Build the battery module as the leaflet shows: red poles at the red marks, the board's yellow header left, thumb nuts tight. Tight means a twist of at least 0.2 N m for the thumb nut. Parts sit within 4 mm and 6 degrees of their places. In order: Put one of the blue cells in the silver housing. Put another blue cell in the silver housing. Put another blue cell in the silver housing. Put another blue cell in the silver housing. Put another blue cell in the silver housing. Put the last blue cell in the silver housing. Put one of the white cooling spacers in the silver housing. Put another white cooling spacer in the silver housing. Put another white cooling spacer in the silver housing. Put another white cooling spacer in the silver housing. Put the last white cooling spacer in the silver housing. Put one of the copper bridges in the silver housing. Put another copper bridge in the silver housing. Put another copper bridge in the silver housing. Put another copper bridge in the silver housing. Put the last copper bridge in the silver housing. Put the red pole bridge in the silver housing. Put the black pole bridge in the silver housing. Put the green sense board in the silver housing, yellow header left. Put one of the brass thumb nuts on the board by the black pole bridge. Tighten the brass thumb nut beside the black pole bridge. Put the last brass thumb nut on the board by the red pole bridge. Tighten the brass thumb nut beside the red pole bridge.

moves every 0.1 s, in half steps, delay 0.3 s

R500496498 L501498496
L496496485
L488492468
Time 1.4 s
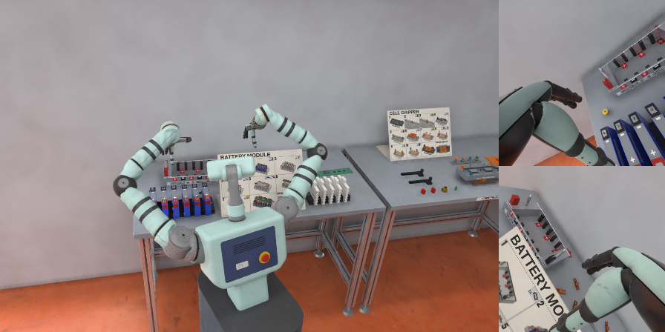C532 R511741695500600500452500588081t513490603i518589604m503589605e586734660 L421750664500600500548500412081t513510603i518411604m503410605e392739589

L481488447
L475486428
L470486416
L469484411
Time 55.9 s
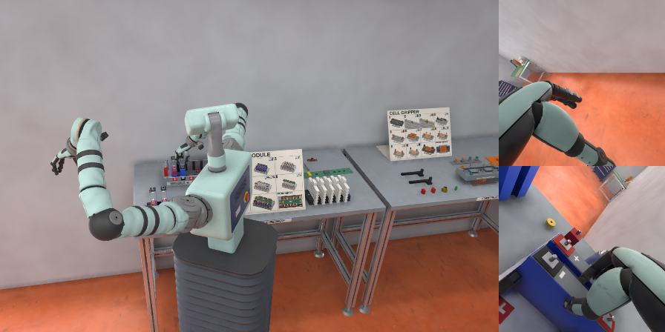C532 R422802739499600501402499480012t513522604i512556605m506538552e497715717 L367694540499600500596500471081t513510603i518411604m503410605e415692476

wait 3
R503492497
hold
hold
R503496497t500510497i502490497
Rt500499500i500499500
R503494497i500501500
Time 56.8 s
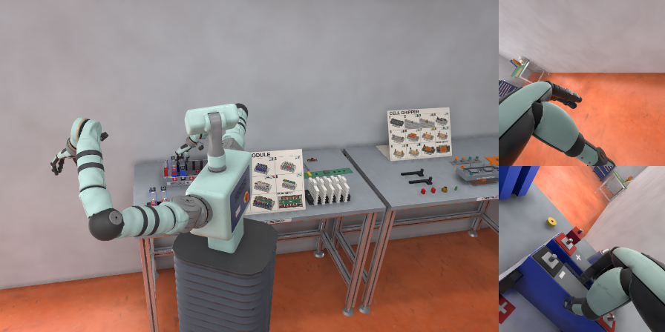C532 R422802739499600501402499480012t513522604i512556605m506538552e497715717 L367694540499600500596500471081t513510603i518411604m503410605e415692476

R503490499t500498500i500501500
R503472499t500498500i500501500
R501452496500496500500t500498500i500501500
R501434492500476500500t500498500m500500501
R499424485500454500500m500499504
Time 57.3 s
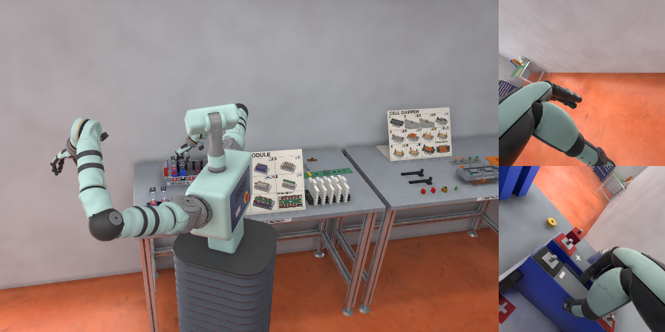C532 R423800739499600501402499479015t513521604i512559605m506538552e498714717 L367694540499600500596500471081t513510603i518411604m503410605e415692476

R498432471500444500500m500498506
R496444460498440499500m500498506
R495462451498438499500m500500506
R493480444498438499500
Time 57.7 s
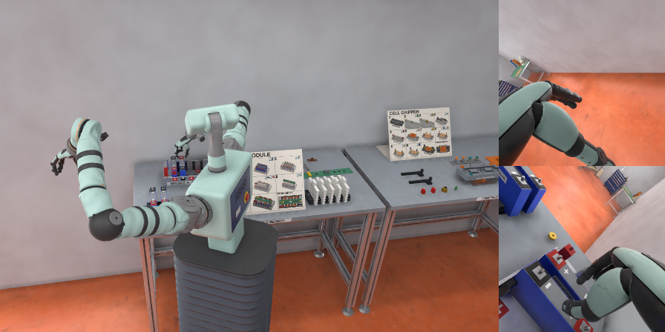C532 R422786737498600501410499457017t513519604i512559605m506537554e499711716 L367694540499600500596501471081t513510603i518411604m503410605e415692476

R493490444500438500500
R494498447500436500500m500500502
R495504449499438497500e451508501
R495506449499438497500
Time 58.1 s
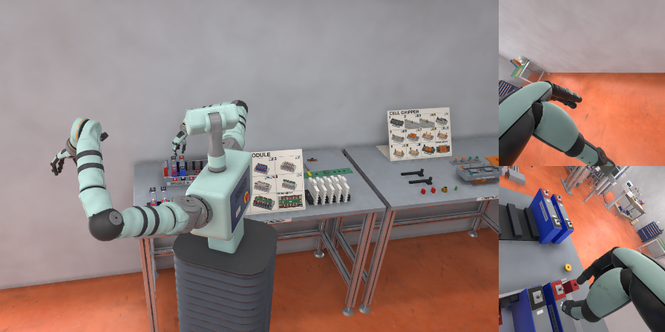C532 R421780726498600500439499421017t513519604i512560605m506537561e494712717 L367694540499600500596500471081t513510603i518411604m503410605e415692476

R495506451500438500500
R495508451500438500500
R496508452501440498500
R496508454501440498500
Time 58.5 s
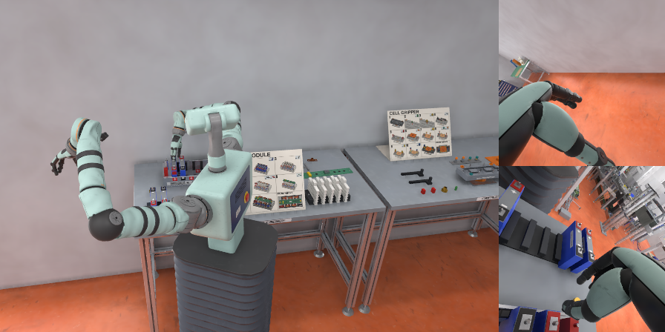C532 R419781715499600499483499402017t513519604i512560605m506536562e484714717 L367694540499600500596500471081t513510603i518411604m503410605e415692476

R496508454500438500500
R496508454500438500500
R496508454500440500500
R496508452501440498500
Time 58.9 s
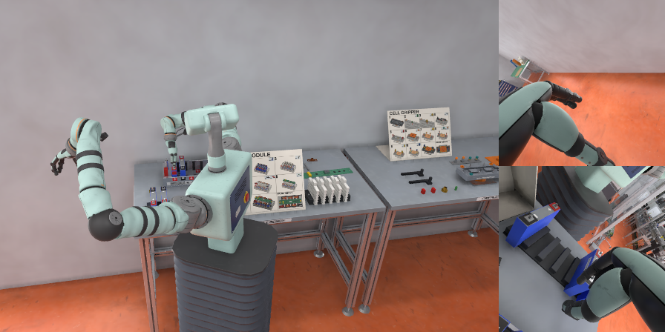C532 R418784705499600499530500404017t513519604i512560605m506536562e474715716 L367694540499600500596501471081t513510603i518411604m503410605e415692476

R495508451501440498500
R495508451500440500500
R495508449500440500500e447492476
R496508447502440501500
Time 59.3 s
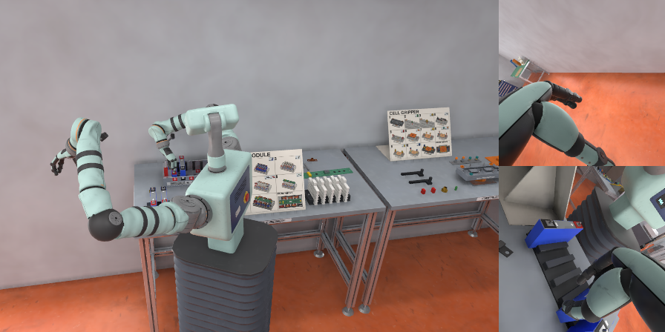C532 R416786695500600499570499429017t513519604i512560605m506536562e463716713 L367694540499600500596500471081t513510603i518411604m503410605e415692476

R495510445502440501500
R494510440500440500500
R496512437500440500500
R496514437500444500500
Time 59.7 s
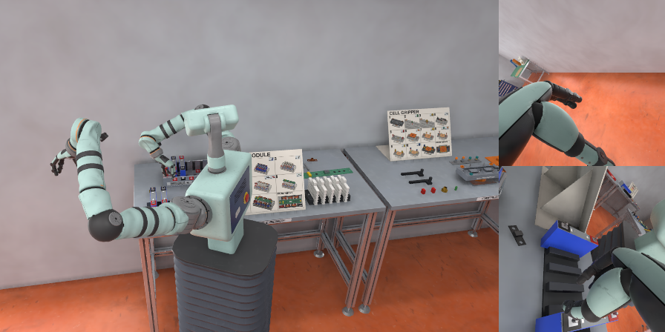C532 R415789684500600500595500469017t513519604i512560605m506536562e452715707 L367694539500600500596500471081t513510603i518411604m503410605e414692476

R495512443500456500500
R495508456499470502500
R498504476497484501500
hold
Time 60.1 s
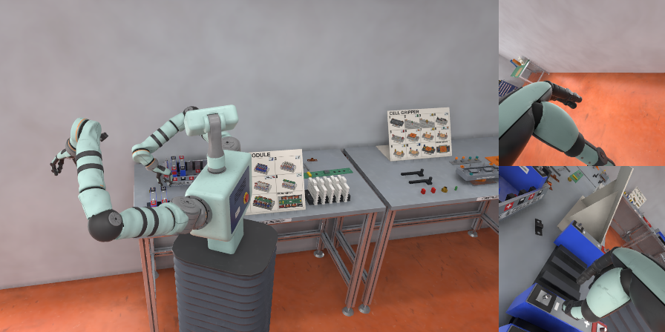C532 R413793670501600501599499513017t513519604i512560605m506536562e440715699 L367694539499600500596500471081t513510603i518411604m503410605e414692476

R504498501
hold
hold
hold
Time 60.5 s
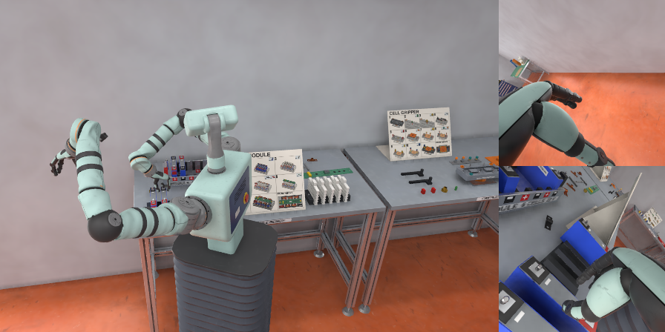C532 R412794665500600500597500523017t513519604i512560605m506536562e438715697 L367694539500600500596500471081t513510603i518411604m503410605e414692476

hold
R501498503
hold
hold
R504498501
